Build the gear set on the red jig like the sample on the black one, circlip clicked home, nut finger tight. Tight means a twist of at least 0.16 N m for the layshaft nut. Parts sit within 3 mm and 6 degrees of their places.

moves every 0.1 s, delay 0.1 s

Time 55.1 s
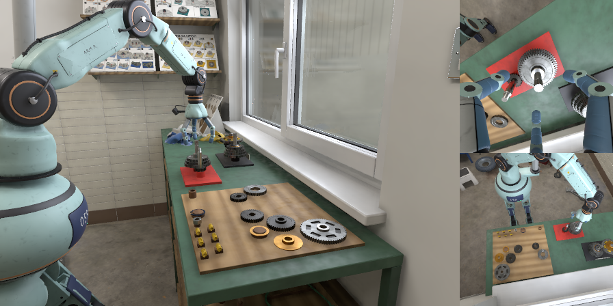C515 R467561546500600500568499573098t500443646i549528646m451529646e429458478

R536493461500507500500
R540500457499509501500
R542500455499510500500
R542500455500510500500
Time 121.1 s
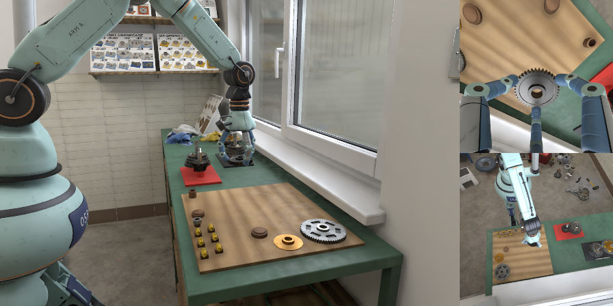C515 R503563477500600500465500594068t500459646i537521646m463521646e444444445

R468500551501505500500
R467500553500505500500i481488495
R467499553500505501500
R468499552501506501500
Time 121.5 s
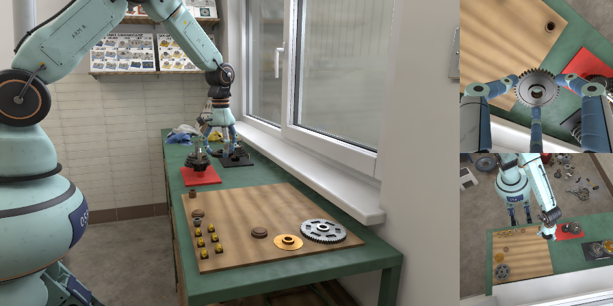C515 R489563500501600499472501596068t500459646i537521646m463521646e438445456

R468499552501506500500
R469499550501504500500
R471499545501503501500
R477499536
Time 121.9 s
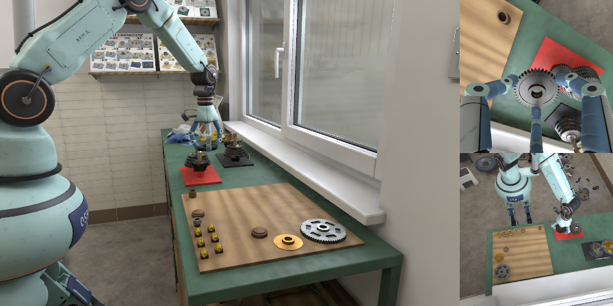C515 R474563522500600500480500598068t500459646i537521646m463521646e432449467

R485499525501501500500
R493499513
R498499503
hold
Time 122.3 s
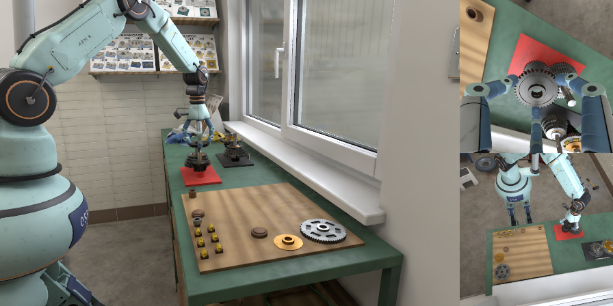C515 R468564531500600500481500598068t500459646i537521646m463521646e430450470

hold
R500505499
R500510498500499500500
R500511498
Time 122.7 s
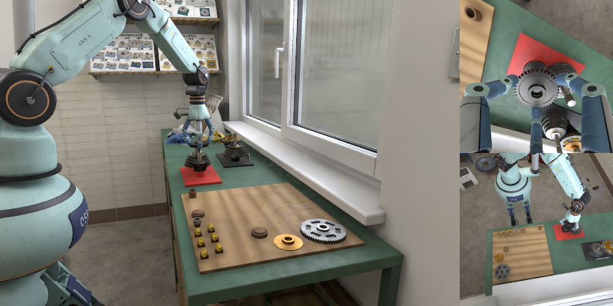C515 R468565531500600500481500598068t500459646i537521646m463521646e431451471

R501510500500499500500
R500509500
R500509500
R500514500
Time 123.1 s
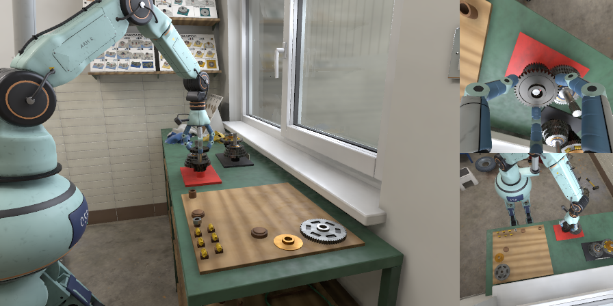C515 R468570531500600500480500598068t500459646i537521646m463521646e432454472

R500522500
R500522500
R500517500
R500509500
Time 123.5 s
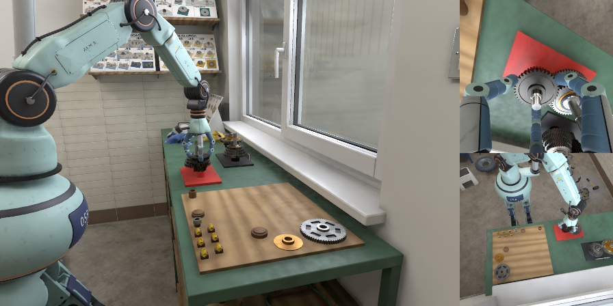C515 R469579531500600500480500598068t500458646i537520646m463521646e434459475

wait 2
Rt500507499i490494498m509495499
Rt500499500i500500501m501500500
Rt500498500i502501500m498501500
R500498500t500496500i503502500m497502500
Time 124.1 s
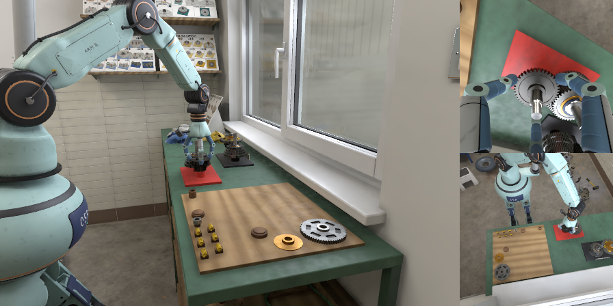C515 R469580531500600500480500598072t500456646i539521647m462522646e434459475

R500490500t500490500i508505500m491505500
R500479500t500478500i518511500m481511500
R500465498t500478500i519512500m481511500
R503456495i513508499m487508500
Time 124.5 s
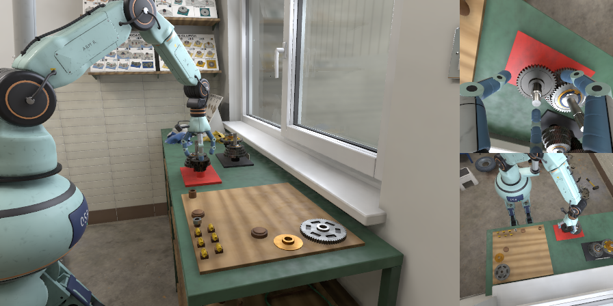C515 R469571530500600500480500598109t500436647i554531647m446531647e432454472

R513462483
R524478470499499500500t500499500
R533490459499498500500
R538497452500497500500
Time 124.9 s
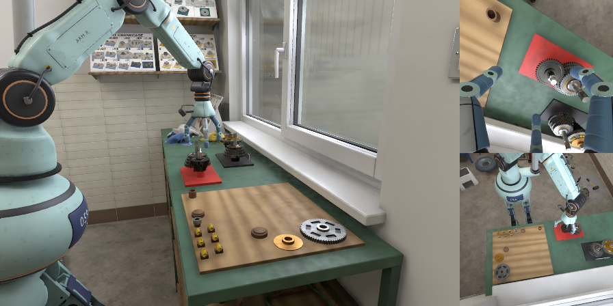C515 R476560521500600500479500598121t500431647i560534646m441534647e432447465

R540500449500496500500
R540501448499495500500
R539500450499496500500
R540500450500496500500
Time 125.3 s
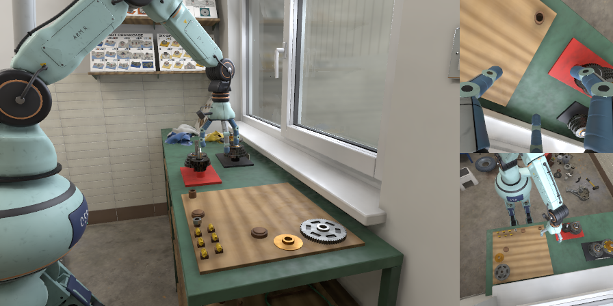C515 R496559497500600500472500596121t500431647i560534646m441534647e441446452

R540500450500496499500
R540500449499496499500
R540500450499496500500
R540500449499496500500
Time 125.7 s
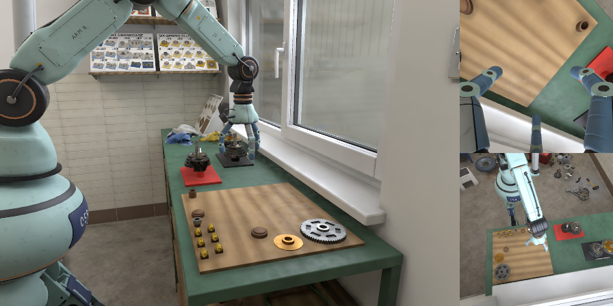C515 R515559475499600500466499594121t500431647i560534646m441534647e450448443

R540500449499496499500
R540500449500496499500
R540501449500496499500
R540503449499496499500
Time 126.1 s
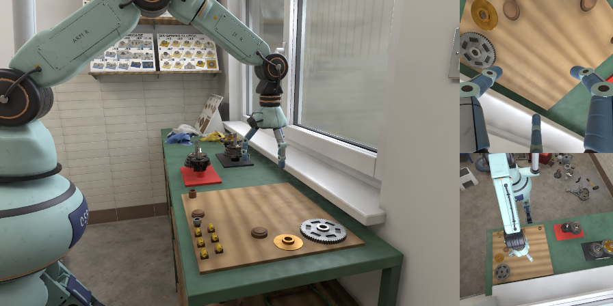C515 R533559453500600501460499592121t500431647i560534646m441534647e459455433

R539508451499496499500
R539515451500496500500
R536524455500496500500
R533534459499497499500
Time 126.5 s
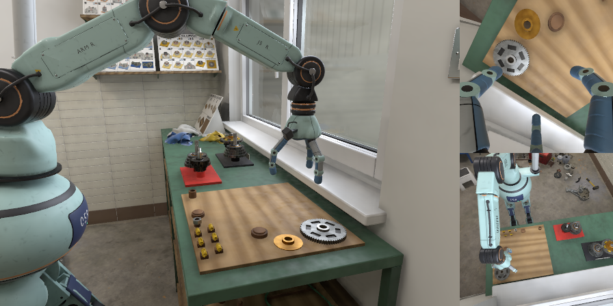C515 R548564434499600501455499589121t500431647i560534646m441534647e467466426

R525544470499498499500
R517550478500499499500
R510543489
R504531497
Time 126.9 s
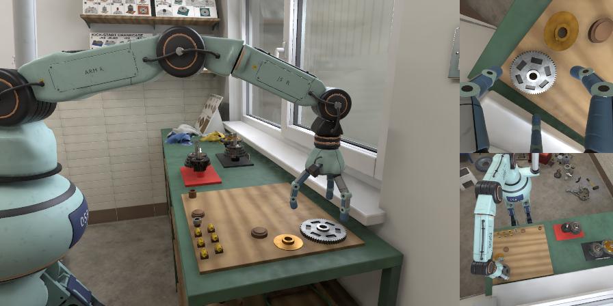C515 R558585421499600500452499588121t500431647i560534646m441534647e477493418

R501516500499497499500
R500505501500495499500
R501501501500496499500
hold
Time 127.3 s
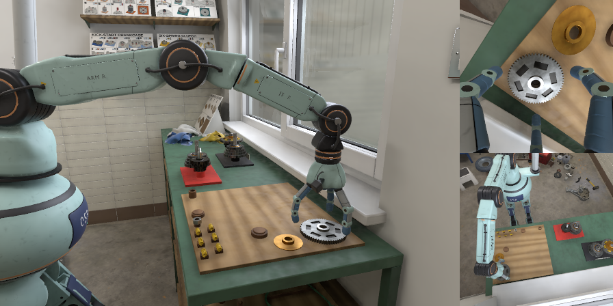C515 R558589421500600500448500586121t500431647i560534646m441534647e477495418

R500500500
hold
R500501500
R500509500
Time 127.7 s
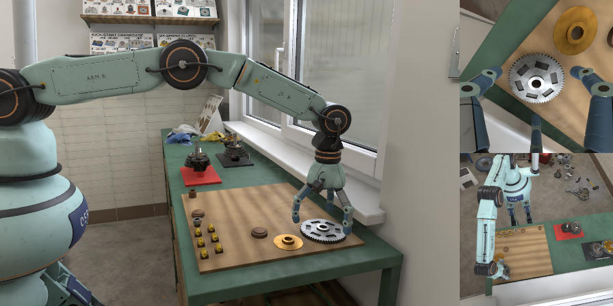C515 R559589421500600500448500585121t500431647i560534646m441534647e477495418

R500517499
R500517499
R500513499
R500506500
